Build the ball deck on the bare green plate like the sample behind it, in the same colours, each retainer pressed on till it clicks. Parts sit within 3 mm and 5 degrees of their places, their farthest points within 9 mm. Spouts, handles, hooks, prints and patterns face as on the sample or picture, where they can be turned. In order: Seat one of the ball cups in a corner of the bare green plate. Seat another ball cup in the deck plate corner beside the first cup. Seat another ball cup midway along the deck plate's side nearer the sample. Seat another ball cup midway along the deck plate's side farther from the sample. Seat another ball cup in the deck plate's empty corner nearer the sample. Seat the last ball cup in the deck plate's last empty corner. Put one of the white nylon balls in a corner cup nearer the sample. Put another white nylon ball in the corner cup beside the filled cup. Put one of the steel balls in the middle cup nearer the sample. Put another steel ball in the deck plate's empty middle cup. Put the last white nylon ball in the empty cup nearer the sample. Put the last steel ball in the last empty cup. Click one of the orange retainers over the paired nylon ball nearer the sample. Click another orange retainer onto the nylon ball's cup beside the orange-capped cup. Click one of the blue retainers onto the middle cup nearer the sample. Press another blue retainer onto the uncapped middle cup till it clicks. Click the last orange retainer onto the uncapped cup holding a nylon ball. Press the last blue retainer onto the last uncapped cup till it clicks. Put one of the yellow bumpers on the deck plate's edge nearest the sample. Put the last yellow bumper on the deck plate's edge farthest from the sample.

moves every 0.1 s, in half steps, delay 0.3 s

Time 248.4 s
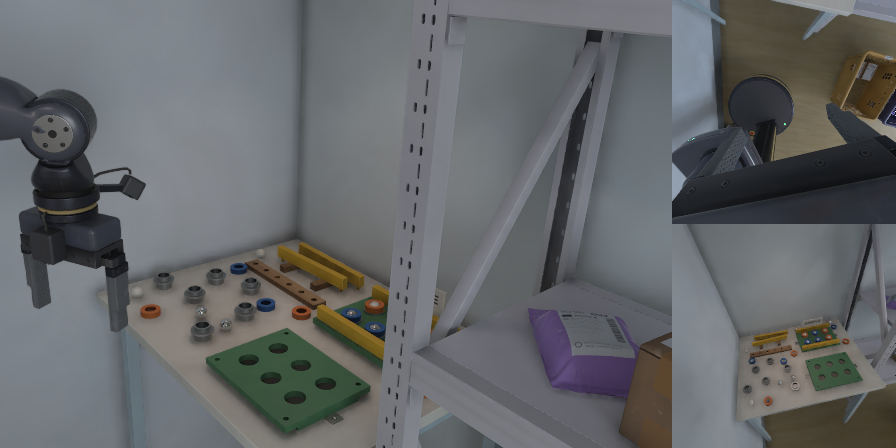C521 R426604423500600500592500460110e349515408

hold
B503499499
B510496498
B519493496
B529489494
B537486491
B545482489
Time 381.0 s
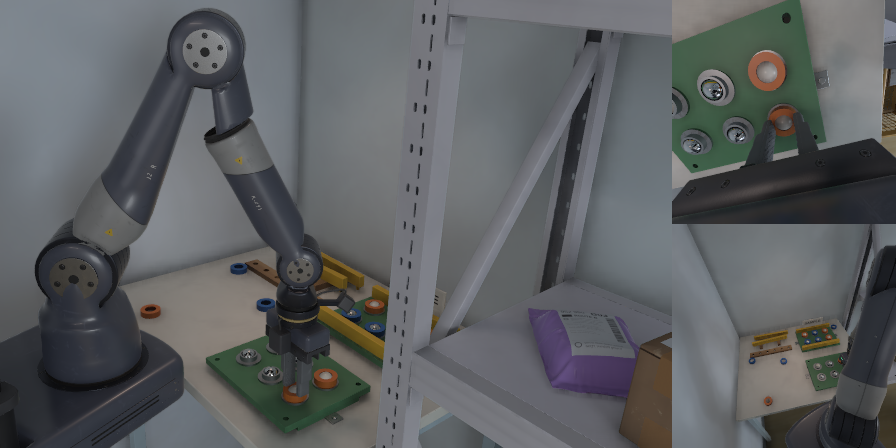C521 R490665476500600500565500424027e458528472

R514448507
R538440520502508499500
R564448534500516500500
R583466541500522500500
R591484545500526500500
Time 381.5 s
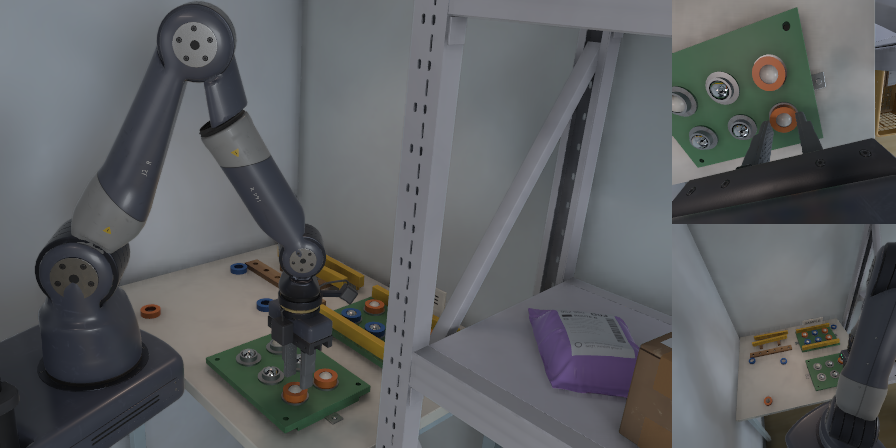C521 R491659476500600500565500424038e453525472

R592494547500526500500
R593498549502526499500
R592500547502528499500
R591500545500528500500
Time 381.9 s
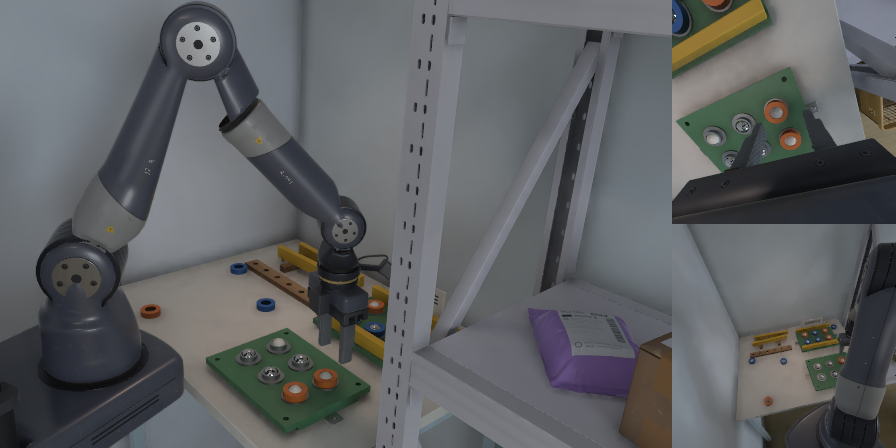C521 R508651485500600500552500415052e456527475

R592498547499528498500
R593498549501528497500
R592498547502526499500
R592500547502526499500
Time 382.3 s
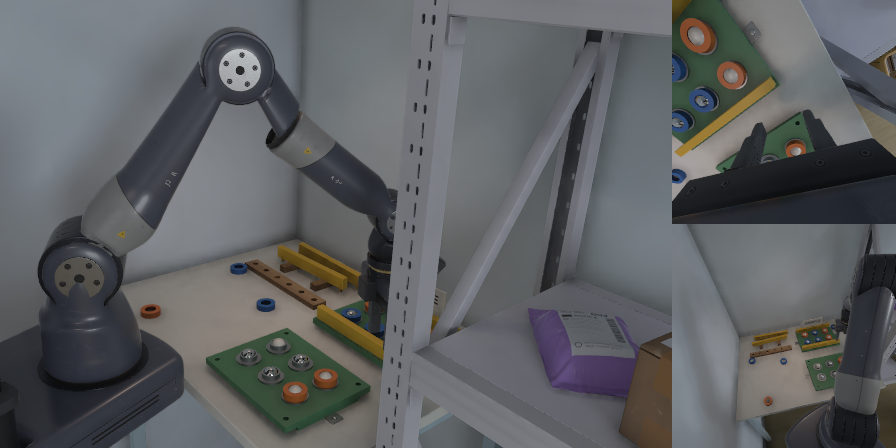C521 R529651495500600500534500406052e468536481

R592500547502528499500
R592500547501528497500
R589504544501526497500
R583514541502526499500
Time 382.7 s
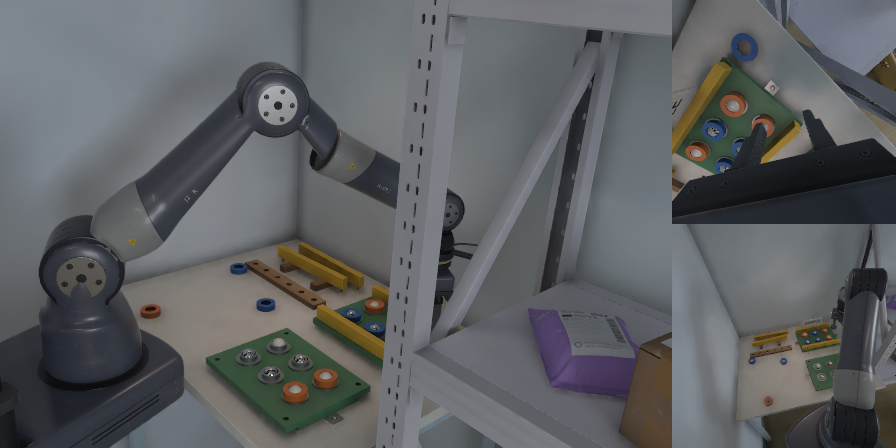C521 R549651506500600500513500401052e480548486

R555542528502526499500
R525566512501526497500
R508554504501522497500
R501530502501516497500
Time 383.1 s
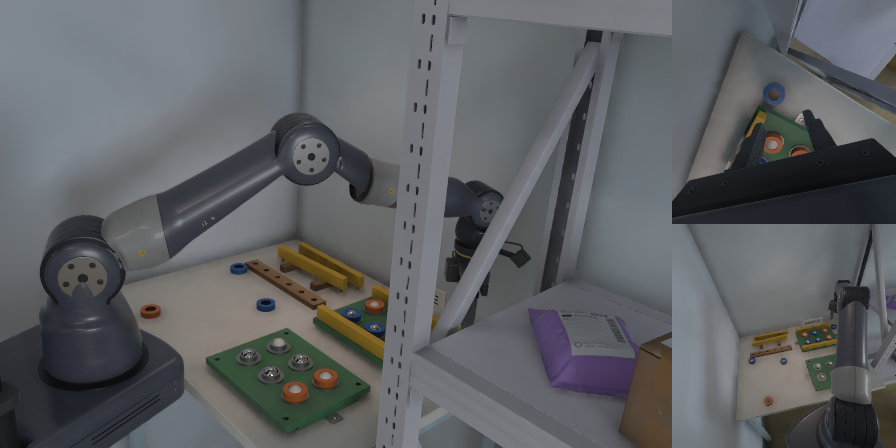C521 R568653516500600500492500400052e491569492

R499510498
R499502498500502500500
hold
hold
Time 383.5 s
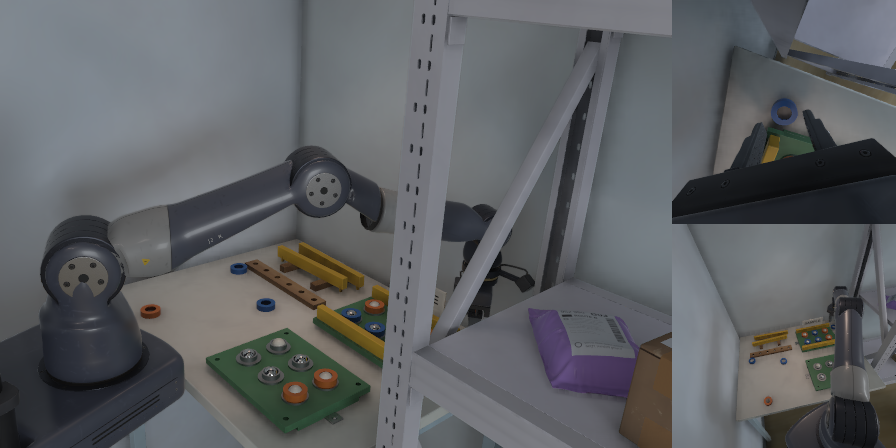C521 R572664518501600500476500403052e495579493

hold
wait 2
R496496498
hold
hold
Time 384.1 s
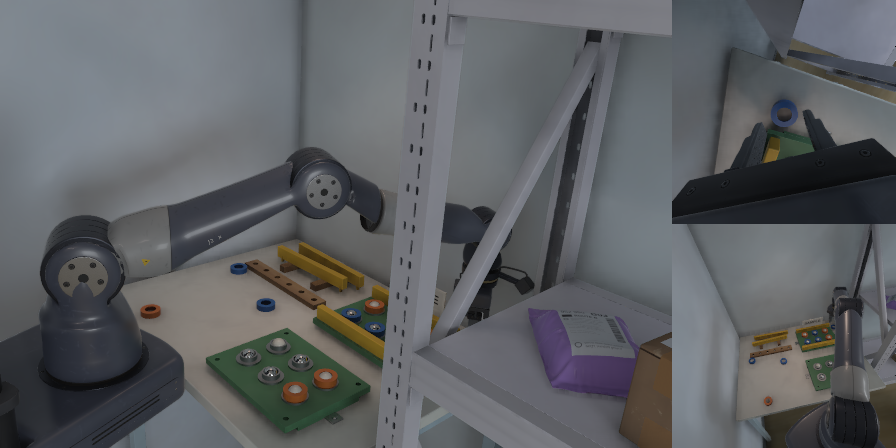C521 R572665518500600500475500403052e495580493

hold
R500520500
R500540500
R500540500
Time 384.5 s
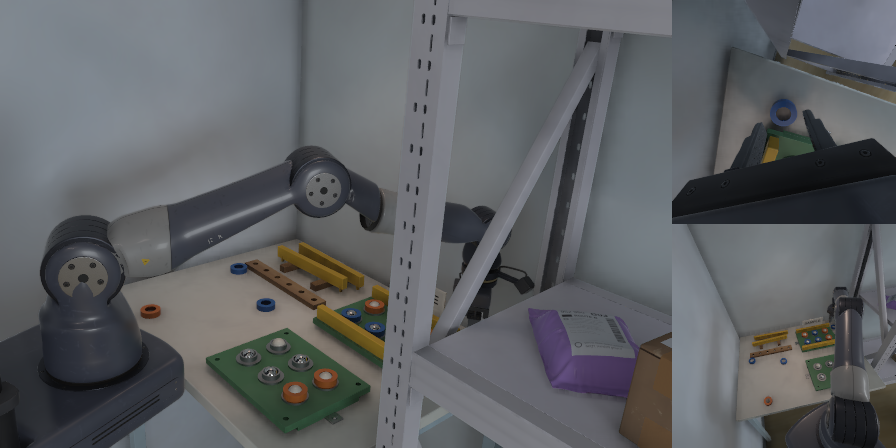C521 R572665518500600500475500403052e495579493

R500524500
R497512499
hold
R499498498
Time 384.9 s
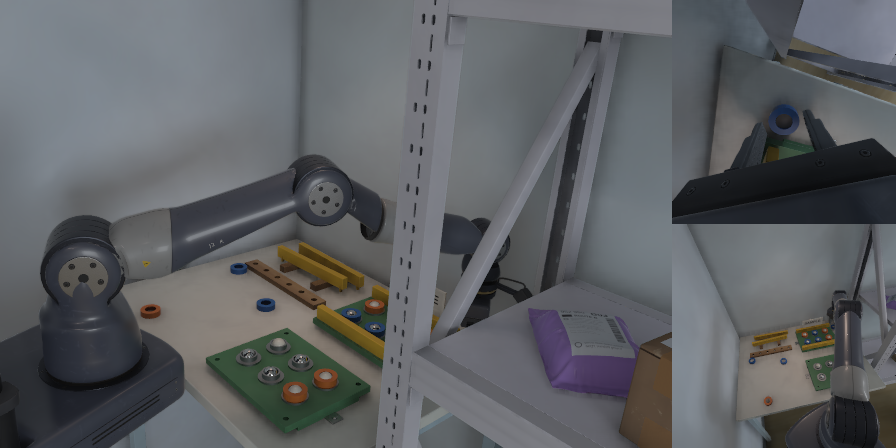C521 R572671518500600500475500403052e496584494

hold
R499498498500500500460
R497498499500500500460
R497498499500500500460
R497498499500500500460
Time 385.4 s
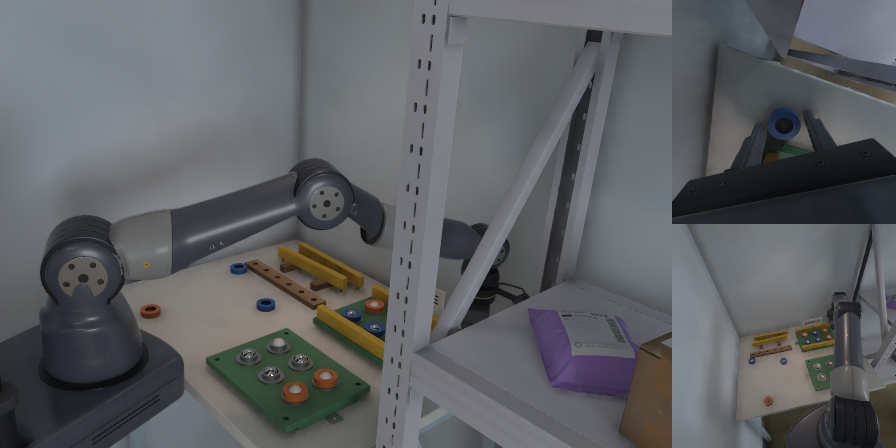C521 R572673518500600500475500403052e496585494

R500492500
R499466498
R497438499
R492412498500492500500
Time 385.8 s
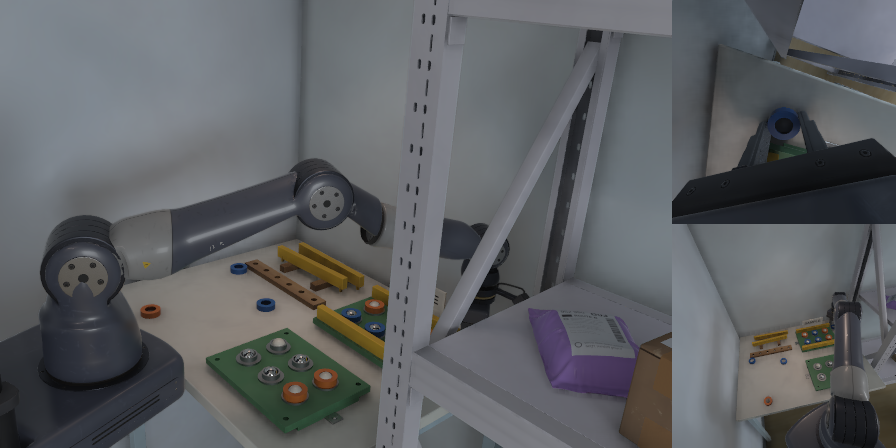C521 R572673518500600500475500403040e496585494

R482404495500482500500
R452428489500476500500
R418468482500474500500
R398488477500472500500
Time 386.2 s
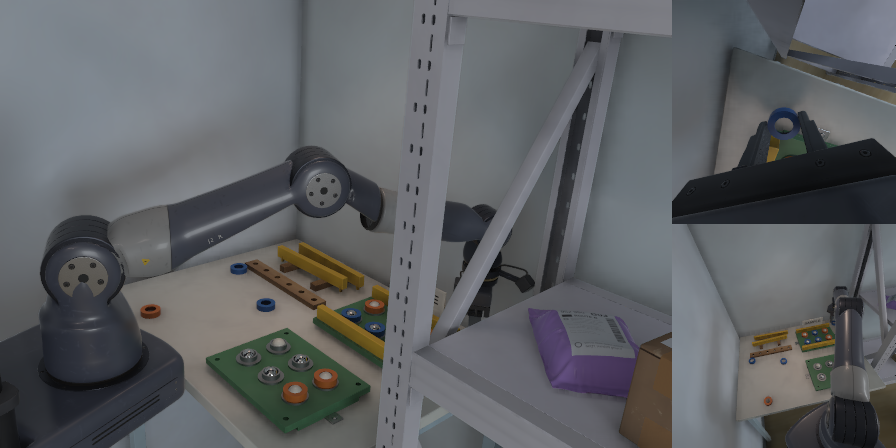C521 R572664518500600500476500403040e494578493

R391496474500470500500
R390500475498470501500
R390500475498470501500
R388500474499468503500
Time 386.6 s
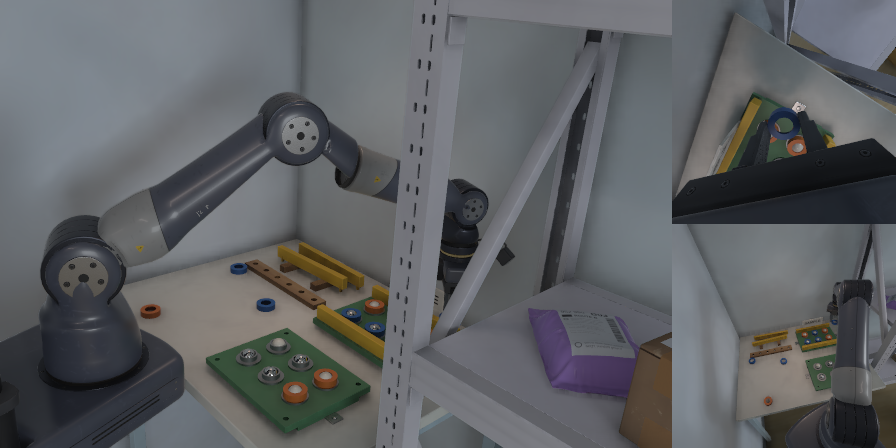C521 R557651514501600500497500400040e484555490

R390500475499470503500
R390502475498470501500
R390500475500470500500
R390502475501470502500
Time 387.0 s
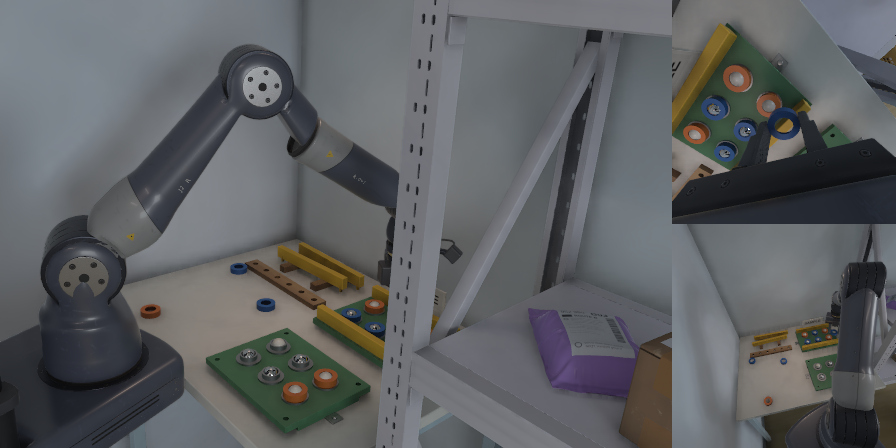C521 R533651509501600500521500402040e470539487

R392508476498470501500
R403522478498470501500
R416538482498468501500
R446540488499474503500
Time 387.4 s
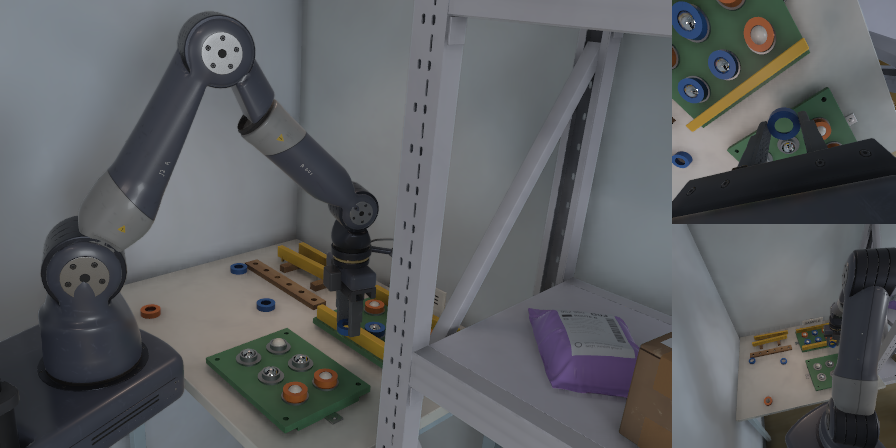C521 R509652503501600501543500410040e457529484

R477530494501482502500
R493516497500490500500
hold
R500500500
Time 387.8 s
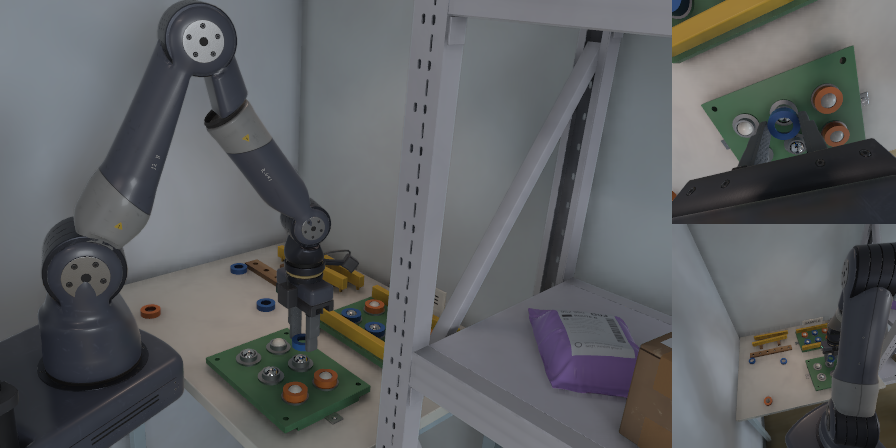C521 R491659500501600500562500421040e453526484

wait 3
R502500499
hold
hold
R500512500511500491500
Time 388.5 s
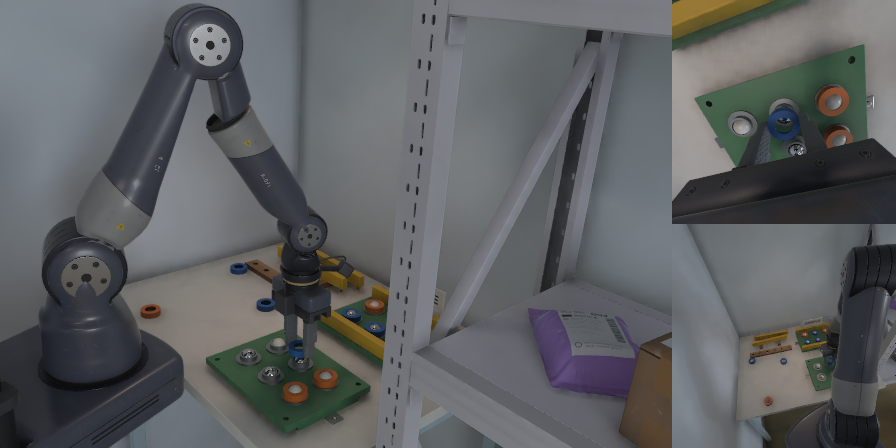C521 R490661499501600500565500424040e454527484

R499522498517500482500
R498516497512500485500
R500508500
R501506502498500501500
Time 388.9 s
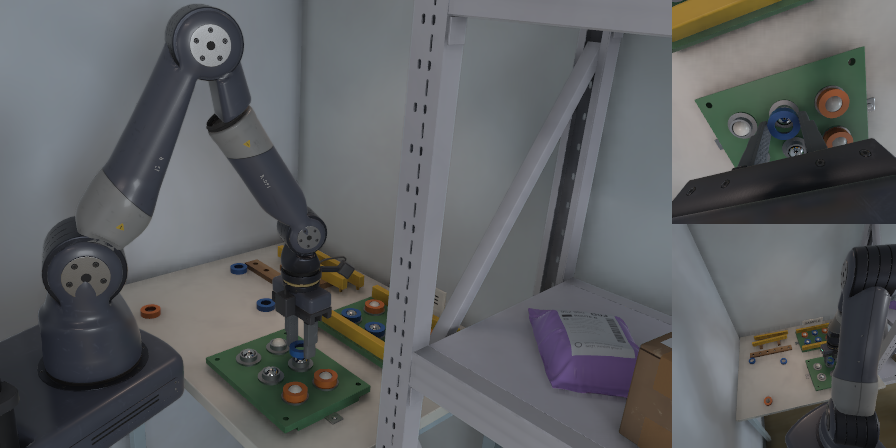C521 R491662499503600503565500424040e455527484

R502504503496500505500
R501508502492500510500
R500512500487500516500
R500508500489500512500
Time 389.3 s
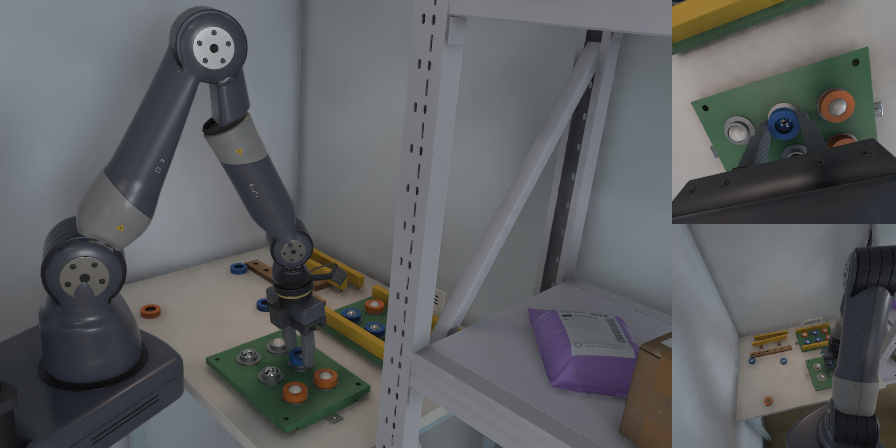C521 R491665499510599508565500424040e456528484

hold
hold
hold
hold
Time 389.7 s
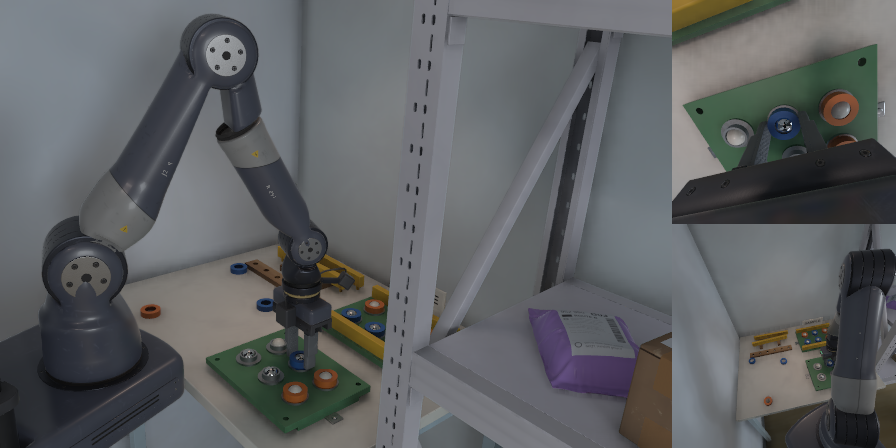C521 R491666500501600500565500424040e459531486

R499500498500500500510
R499500498500500500505
hold
hold
R500498500
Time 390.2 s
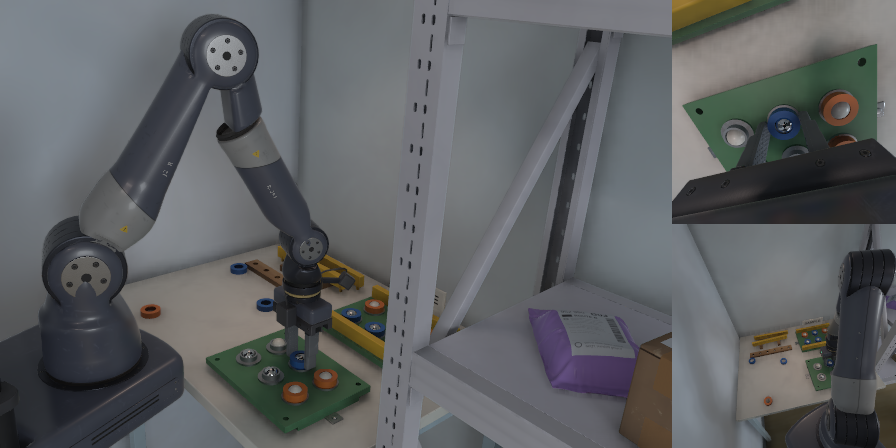C521 R491667499500600500565500424047e459531486

R500488500
R500480500
R497484499
hold
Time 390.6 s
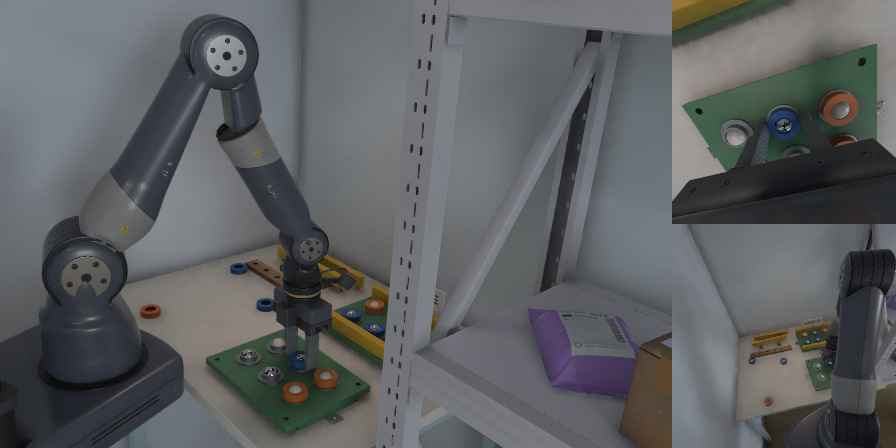C521 R491667499500600500565500424045e459531486

hold
hold
R500500500500500500482
hold
hold
